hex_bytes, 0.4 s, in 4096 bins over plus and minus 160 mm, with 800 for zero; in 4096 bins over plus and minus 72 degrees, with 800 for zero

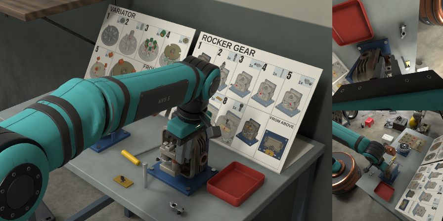R 45 648 920, -11 99 9, -67 0 -74, 17. Camera 756, 0 49 87, 100 0 0

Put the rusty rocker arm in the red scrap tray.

7FA7FE85380880B7FED87
